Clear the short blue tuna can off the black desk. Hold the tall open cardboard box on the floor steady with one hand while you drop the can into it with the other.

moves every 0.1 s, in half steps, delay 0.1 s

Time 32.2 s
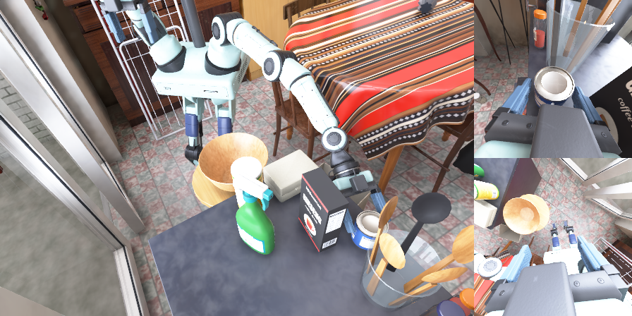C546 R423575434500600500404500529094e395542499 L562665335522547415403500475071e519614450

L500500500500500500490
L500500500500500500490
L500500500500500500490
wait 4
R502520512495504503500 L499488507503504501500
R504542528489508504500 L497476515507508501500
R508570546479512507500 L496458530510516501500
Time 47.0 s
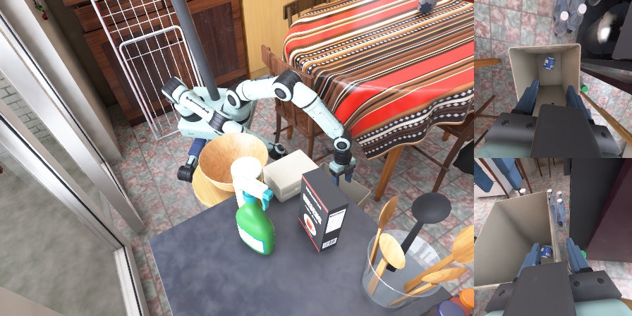C546 R549769442556553436425500434052e454699495 L580751433509598484412500452056e526647474

R430436551505498504500 L428486479503476501500
R409456563506496506500 L431492479504476502500
R400474570506496506500 L439496482501478502500
R396480572507496508500 L447498484501480502500
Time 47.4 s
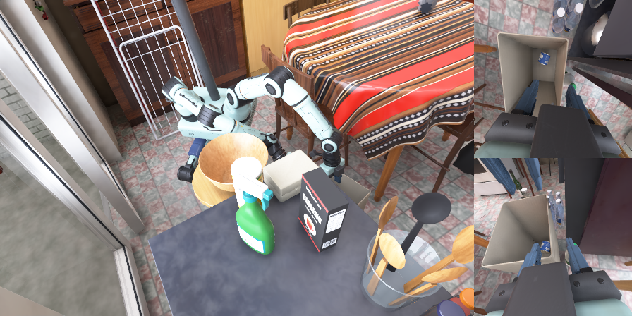C546 R536760452556556439426500433052e443682485 L569749429510599487420500440056e518642472

R400482570507498505500 L458498487501486502500
R407484567507498505500 L466498489503488501500
R421488556506498506500 L481498495
R440490543505498504500e470466492 L489500497
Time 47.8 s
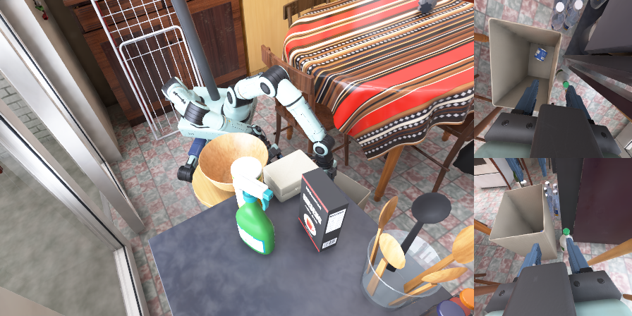C546 R520757463555560442427501432052e433674480 L562749427511599488425501434056e514641471

R464494525
hold
R495502503
hold
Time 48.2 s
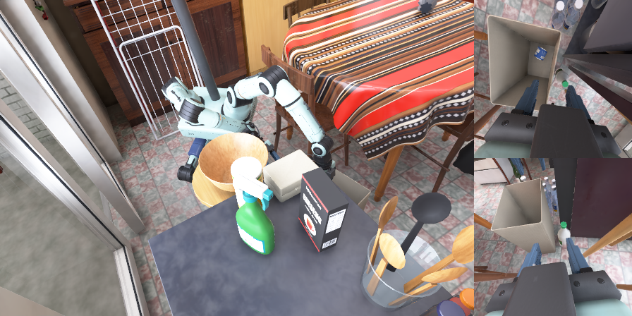C546 R515756466555561443427501431052e431671480 L562749427511599489425501434056e514641471

hold
hold
L500520500
L500544500
L500578500
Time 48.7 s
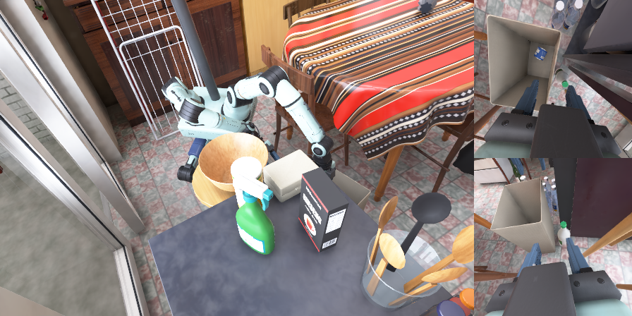C546 R515756466555561443427501431052e431671480 L562751427511599489425501434056e515642470

L502598499498500501500
L499612498
L500614500
L497604499
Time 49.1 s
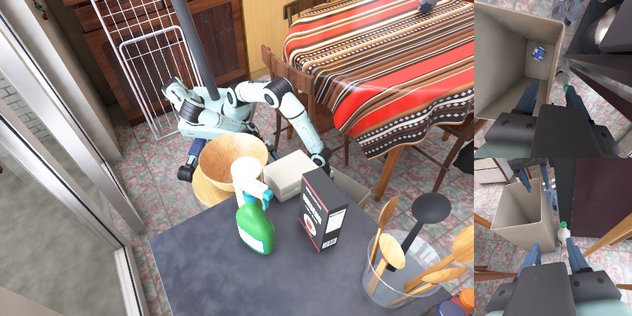C546 R515757466555561443427501431052e431671480 L562769427510599488425500434056e519653465

L498588501500502500500
L500568500
L500552500
L500530500
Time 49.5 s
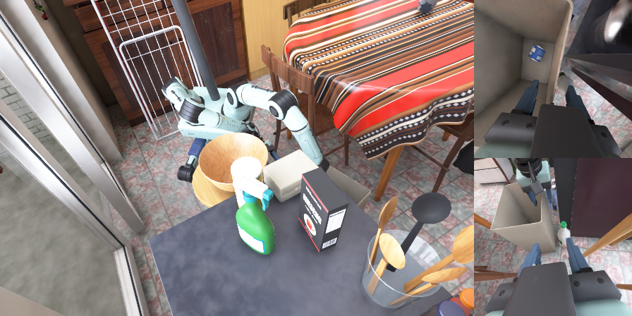C546 R515757466555561443427501431052e431671480 L562782427510599488424500435056e523663463

L500514500
hold
L500500500500500500460
L500500500500500500460
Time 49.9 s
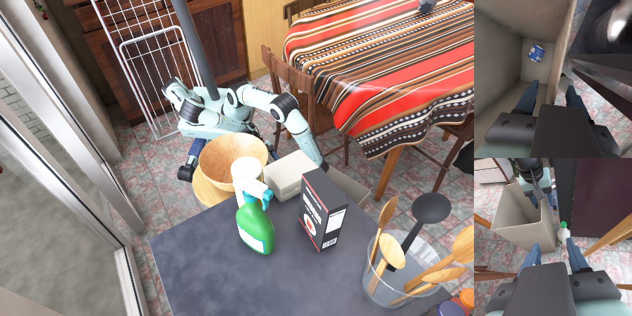C546 R515757466555561443427501431052e431671480 L562784427510599488424500434039e523665462

L500500500500500500461
hold
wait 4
L500480500500502500500
L502462499500508500500
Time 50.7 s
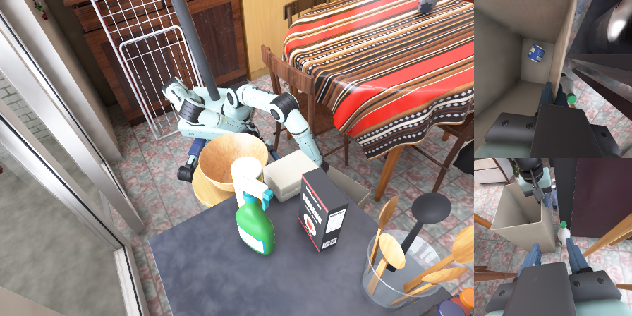C546 R515757466555561443427501431052e431671480 L562784427510599488424500435008e523664462

L507456501500520500500
L514464501501532497500
L514480504500540496500
L514490504500542496500
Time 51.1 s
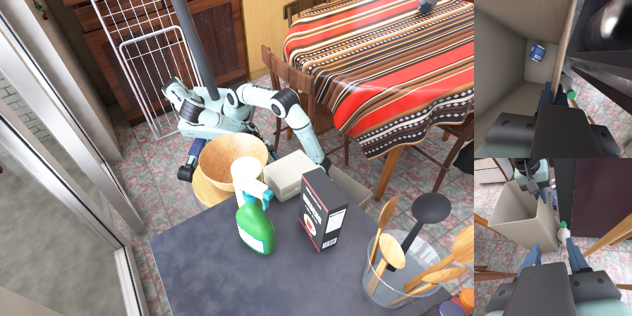C546 R515757466555561443427501431052e431671480 L563778427507599487417498444010e525660466

L514500504500542496500
L514512504502538495500
L508528502502528495500
L505538502501516497540
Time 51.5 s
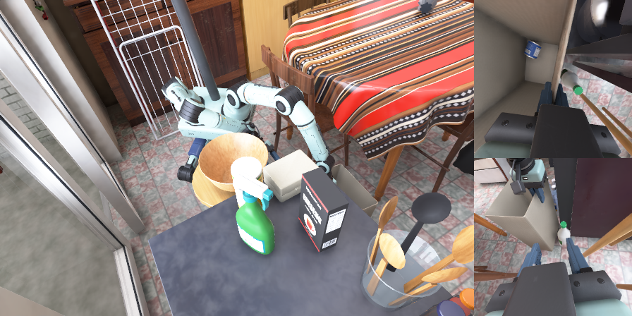C546 R515757466555561443427501431052e431671480 L565779428504599485406499466010e530662468

L503530501499506498540
L504520502502500499536
hold
hold
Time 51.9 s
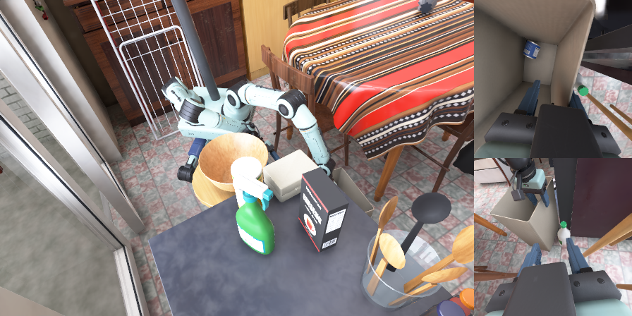C546 R515757466555561443427501431052e431671480 L565784428504599485405499470052e531666468

hold
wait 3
R500498500 L500498500
R500492500e493502495 L500492500e497492499
R500480500e486500492 L500480500e499480503
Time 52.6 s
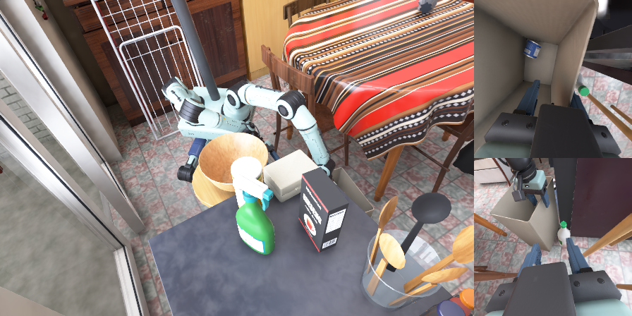C546 R515756466555561443427501431052e431671480 L565784428504599485405500470052e530666468

R500466500e482492492 L498466501e498466505
R500452500e481478495 L500452500e500454509
R500440500e483464498 L500440500e499444510
R500430500e484454500 L500430500e499436510
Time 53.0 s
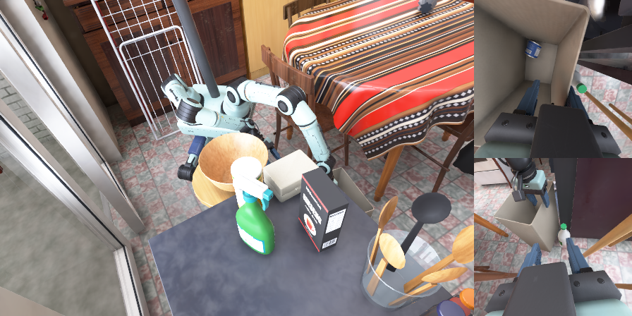C546 R515749467554561443427501431052e427668479 L565776428504599485405500470052e530659469

R500430500e488448502 L499430498e499436510
R500436500e489450501 L500436500e500440509
R500442500e492454502 L499444498e501446506
R500444500e494454501 L499446498e501446506
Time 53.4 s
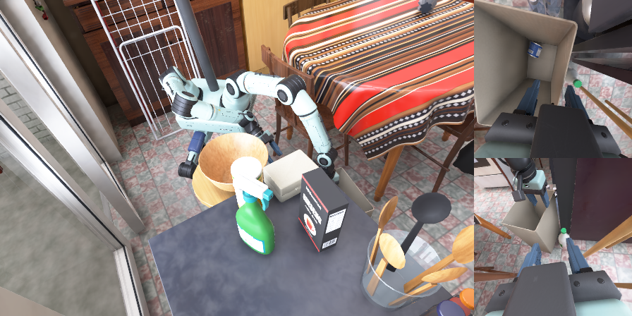C546 R515738467555561443427501431052e425659479 L565765428504599485405500470052e530649470

R499448498e495454503 L499448498e502448503
R500448500e497454502 L500448500e502446503
R500444500e496450500 L500444500e502444503
R499442498e496450500 L500442500e502442503
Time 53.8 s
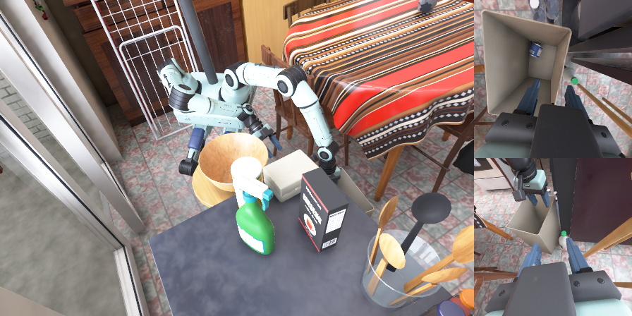C546 R515729467554561443427501431052e424651479 L565756428504599485405500470052e531640471

R499442498e496450500 L499442498e502442503
R499446498e496454500 L500446500e501444502
R501444497e495454498 L502444499e501444502
R499446498e496454498 L500446500e500446500
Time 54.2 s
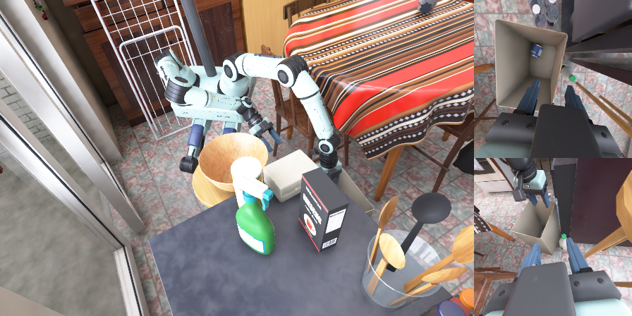C546 R515719466554561443427501431052e423643479 L565747427504599485405500470052e531630471

R500446500e496456498 L500446500e501446502
R500452500e498460497 L500452500e502450499
R500448500e497458495 L500448500e503446501
R500448500e496458493 L500448500e502446499
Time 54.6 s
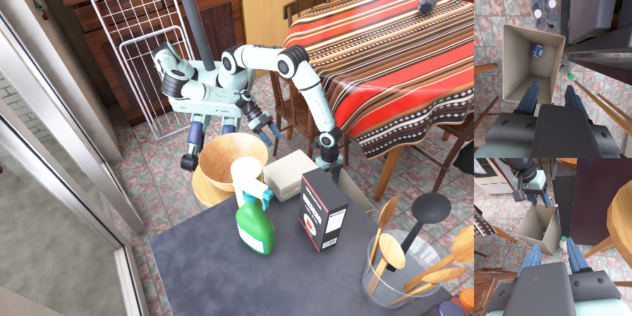C546 R515710466554561443427501431052e423636478 L565738427504599485405500470052e531621471

R500450500e496460493 L500450500e503448498
R500462500e498470492 L500462500e503456498
R501474502e499482494 L501474502e503470498
Re501494497
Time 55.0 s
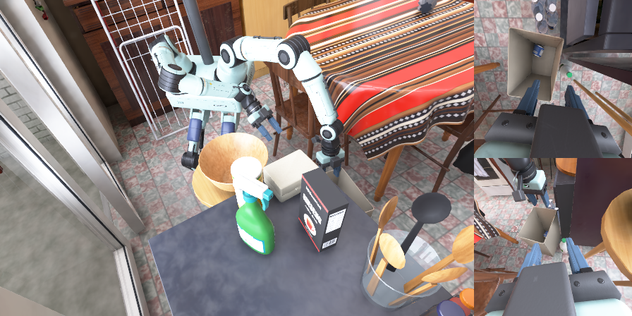C546 R515703466554561443427501431052e422630477 L565731427504599485405500470052e532614471

hold
hold
L500498500
hold
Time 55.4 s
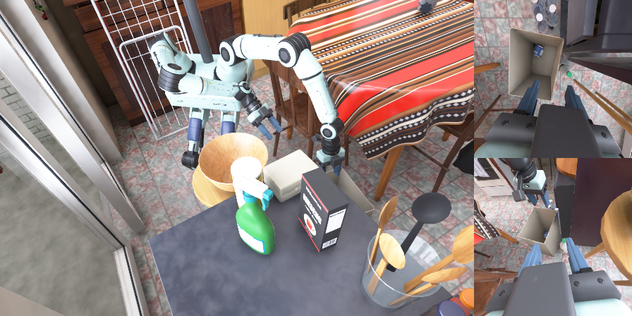C546 R515703466554561443427501431052e422630477 L565730428504599485405500470052e532613471

hold
L491478505497502499500
L482454508495504498500
L468420513490504499500
L457398517487504498500
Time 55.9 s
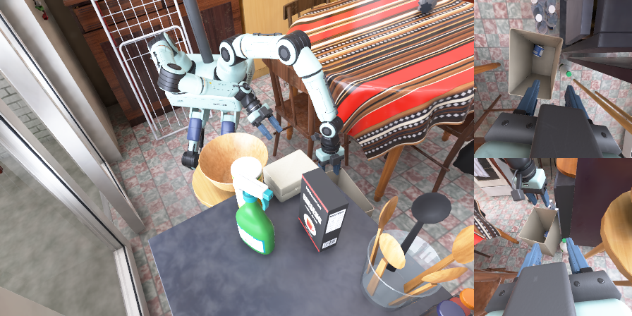C546 R515703466555561443427501431052e422630477 L563726428505598483404500471052e531606473

L451384519486506496500
L445378517486506496500
L442376512486508496500
L441376510486506499500
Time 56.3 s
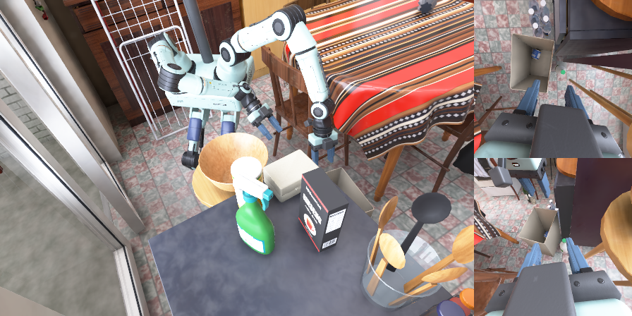C546 R515703466555561443427501431052e422630477 L555707431506597475403500474052e525587483

L438378500486506499500
L435380495486506499540
L432382486485506497540
L428384479485508497532
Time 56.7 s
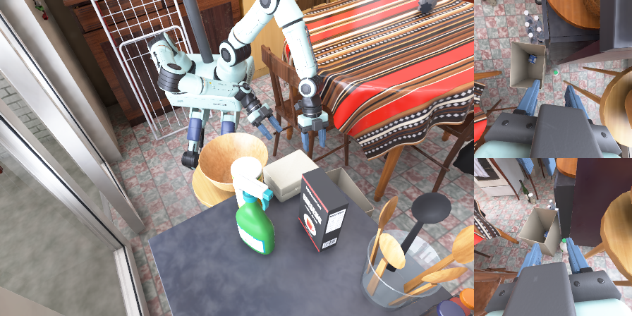C546 R515703466555561443427501431052e422630477 L545686432506594467403499477078e515572493

L427388468485508497500
L424392458485508497500
L421398450485506497500
L421404441485506497500
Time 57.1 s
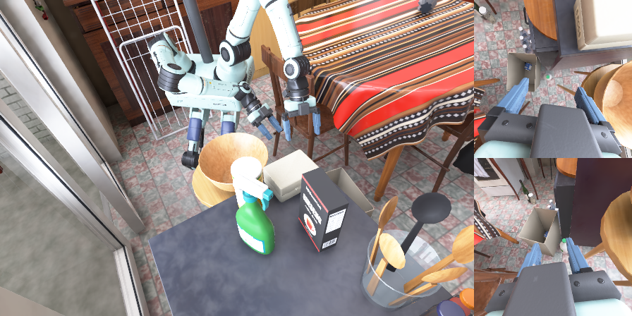C546 R515703466555561443427501431052e422630477 L533668426507591458402499482094e505563503

L419410433486506499500
L419414426486506499500
L418418420487506498500
L419422417486506496500
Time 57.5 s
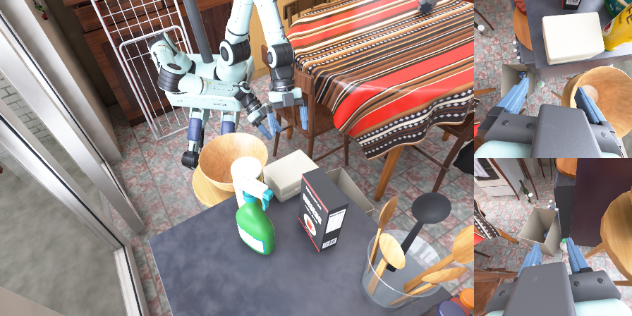C546 R515703466555561443427501431052e422630477 L519652416506587450401498485094e501560506

L419426413486506496500
L419430410485506497500
L417434407486506499500
L419436406486506499500
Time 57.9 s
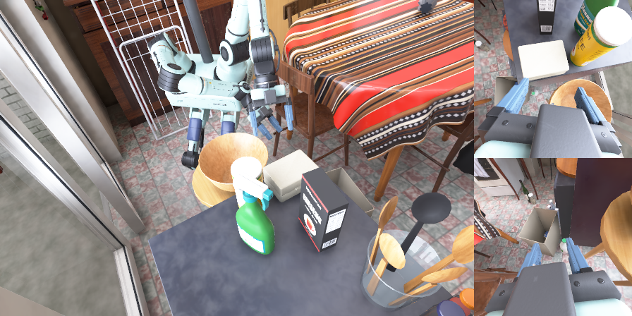C546 R515703466555561443427501431052e422630477 L505640401506582444401500489094e502562502

L422440406487504498500
L427444412487504498500
L440454426490504499500
L452464444
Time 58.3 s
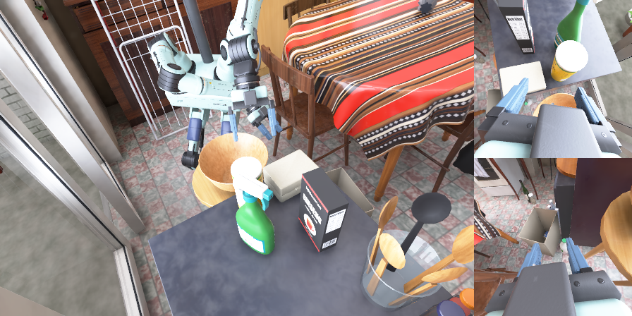C546 R515703466555561443427501431052e422630477 L492630386505578438400500492094e504567493

L472480467495502498500
L487490485
hold
hold
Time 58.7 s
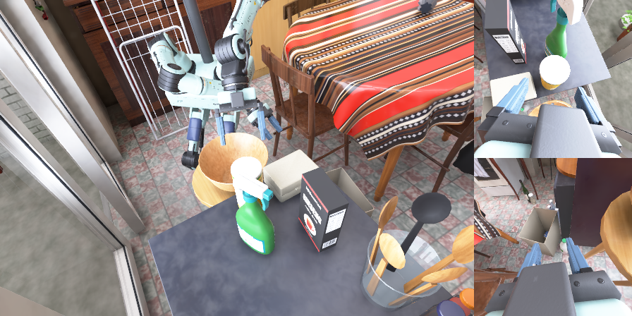C546 R515703466555561443427501431052e422630477 L488627380505576436400500493094e504569489

L500500500
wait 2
L502514487
L502532471501500502500
L505556451
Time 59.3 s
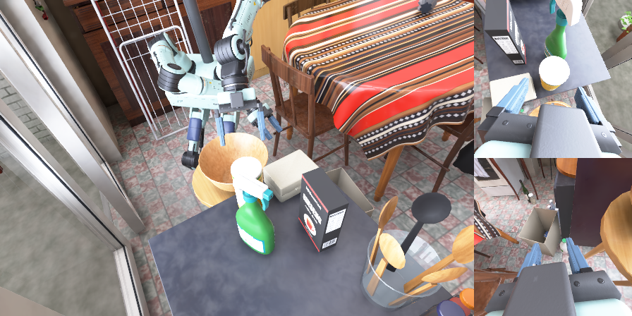C546 R515703466555561443427501431052e422630477 L488628379505576435400500493094e504570488

L505568440503498501500e517556433
L506572437
L504568442
L506556453
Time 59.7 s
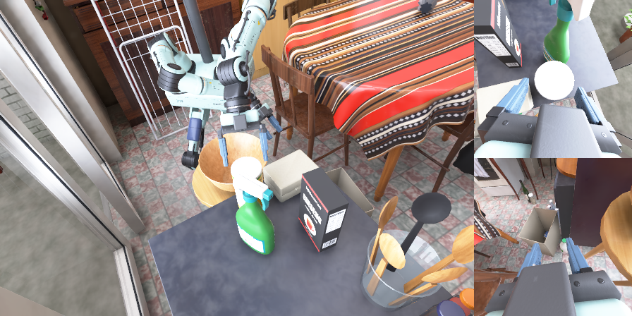C546 R515703466555561443427501431052e422630477 L489640369505577437400500492094e507580476

L503544464
L502534471
L501530474
L502520483
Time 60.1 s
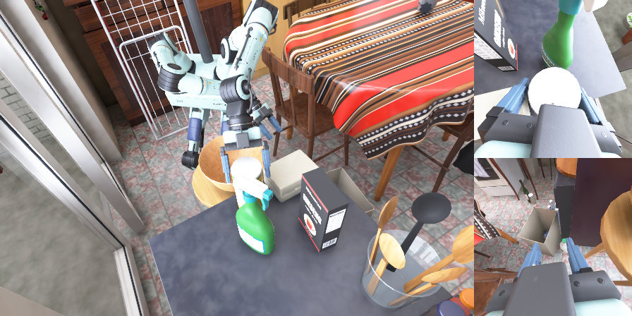C546 R515703466555561443427501431052e422630477 L489647363505577437400500492094e506585471

hold
hold
L500500500498500501460
L500500500500500500460
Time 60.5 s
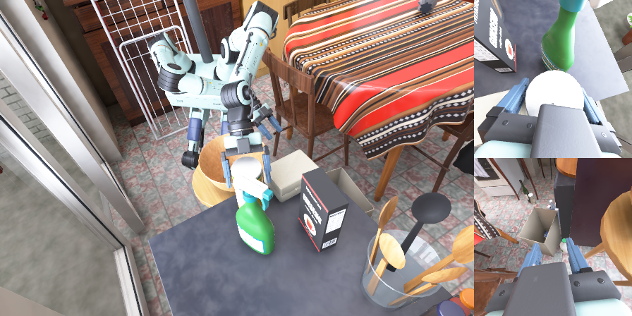C546 R515703466555561443427501431052e422630477 L489648362505577436400500492093e506587470

L500500500500500500460
L500502500500500500490
L500502500500500500490
L500502500500500500490
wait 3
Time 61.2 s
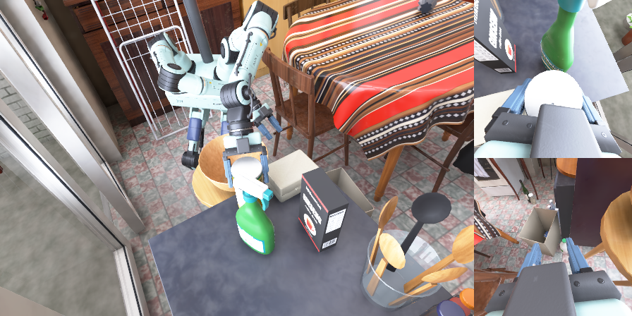C546 R515703466555561443427501431052e422630477 L489648362505577436400500492084e506586470

hold
L502476499
L502448499
L502404499
L503378501
L517366506
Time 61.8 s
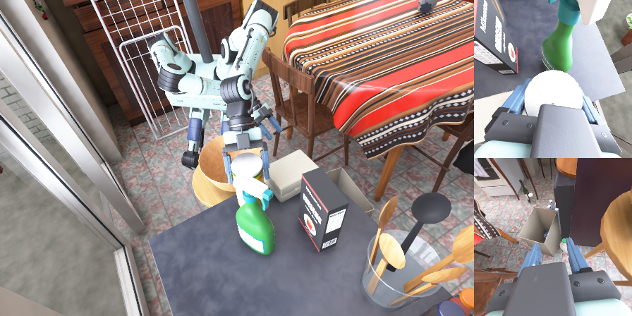C546 R515703466555561443427501431052e422630477 L489639362505577437400500492084e505584471

L540374514
L577402526
L605432535
L627458541
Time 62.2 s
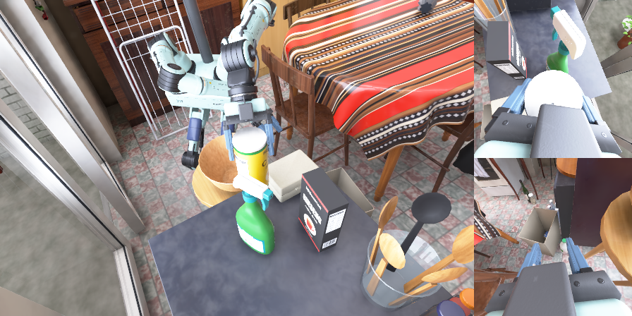C546 R515703466555561443427501431052e422630477 L497620364505577436400500492084e507580476

L631466541e544484546
L635470541500498500500
L635470539
L637476535
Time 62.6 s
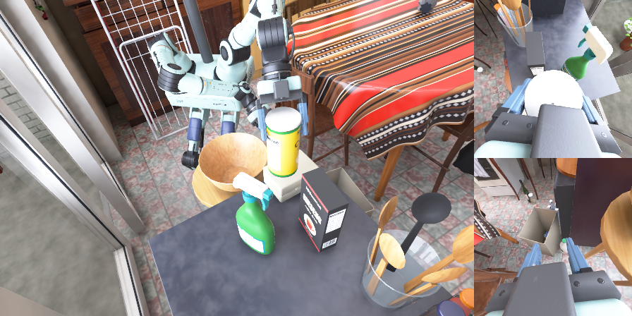C546 R515703466555561443427501431052e422630477 L519614371505577436400500492084e514578483

L635484523500498500500
L622506496
L598532463500496500500
L552568438
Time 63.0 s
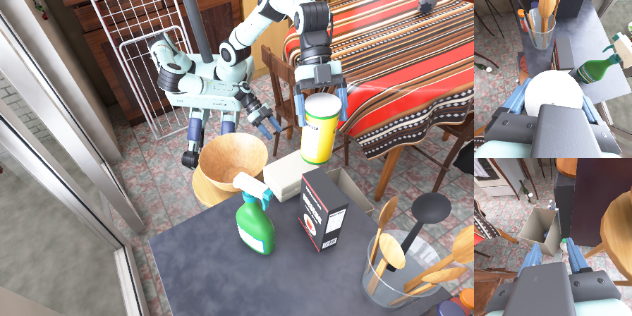C546 R515703466555561443427501431052e422630477 L541612374505577436400499491084e520584480

L512594431499496498500
L488616450
L487622473
L493618492
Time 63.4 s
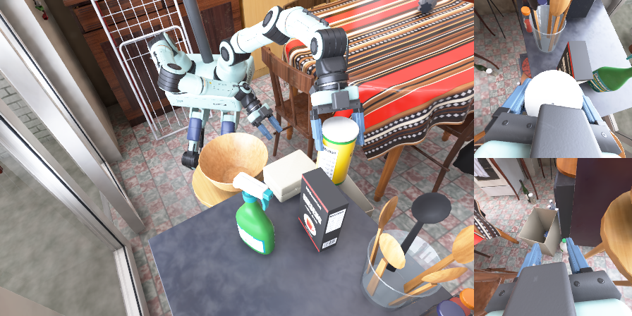C546 R515703466555561443427501431052e422630477 L544628363507577436401500489084e521594473

L497604499
L498580501e519514505
L497560502500500500510
L498534501
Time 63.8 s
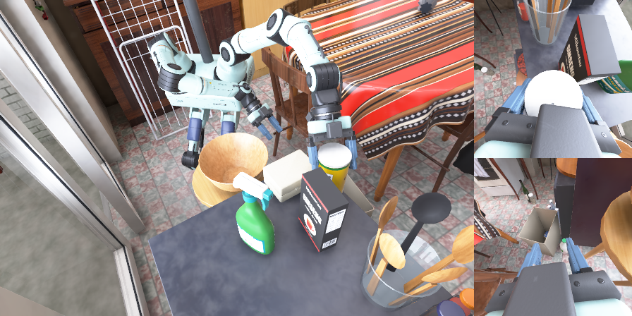C546 R515703466555561443427501431052e422630477 L544645363507577436401500489084e525596474

hold
hold
hold
hold
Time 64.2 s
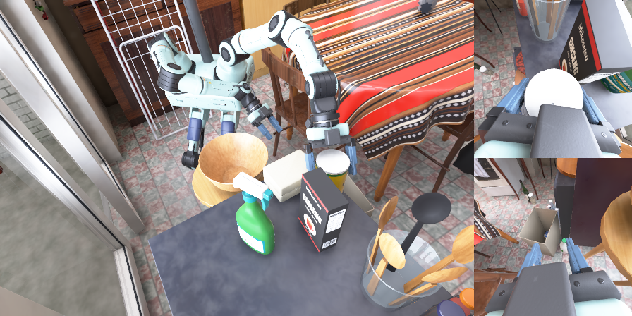C546 R515703466555561443427501431052e422630477 L544648363507577436401500489094e525597474

hold
hold
L498488513
L496472525
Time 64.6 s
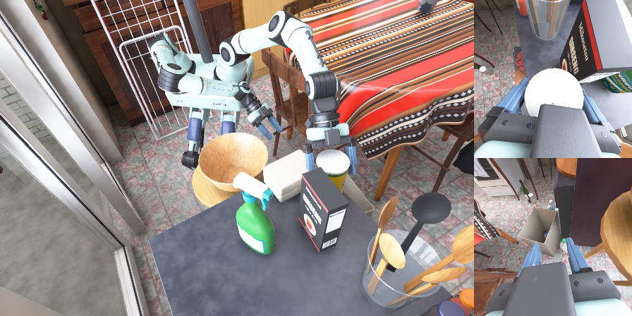C546 R515703466555561443427501431052e422630477 L544648363507577436401500489094e525596474

L495446544
L493430557
L492418567
L492416571501500502500
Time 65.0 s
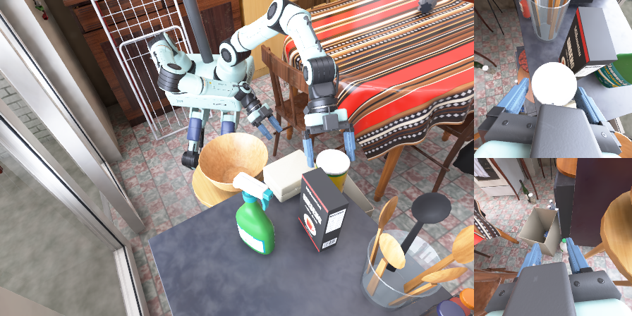C546 R515703466555561443427501431052e422630477 L543638372507576436401500489094e524586482

L490418568
L492424562
L492438551
L495454540
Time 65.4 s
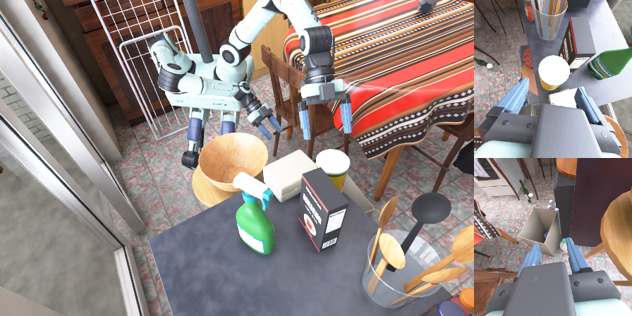C546 R515703466555561443427501431052e422630477 L541624382507577436401500489094e519574492

L498474524
hold
L499498503
hold
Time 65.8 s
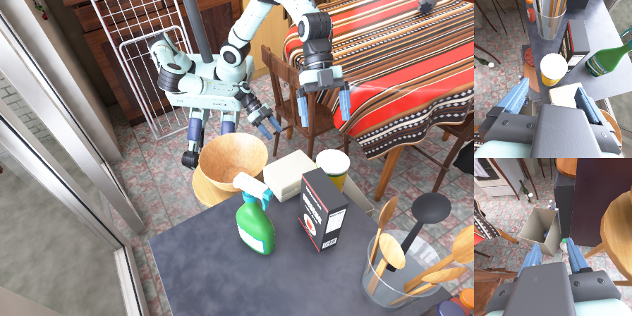C546 R515703466555561443427501431052e422630477 L541621385507577436401499489094e517572495

hold
L500500500
hold
hold
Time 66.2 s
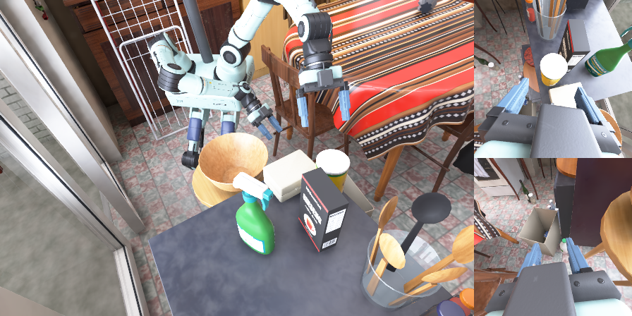C546 R515703466555561443427501431052e422630477 L541621385507577436401499489094e517572495

hold
hold
